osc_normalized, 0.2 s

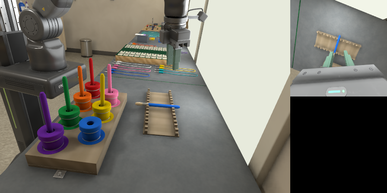R 616 -30 206, 5 14 -99, 61 -79 -8, 34. Camera 693 -635 382, -23 86 -46, 95 30 7

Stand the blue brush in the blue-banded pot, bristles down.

[0.006, 0.114, -0.221, -0.243, 0.116, -0.279, 0.39]
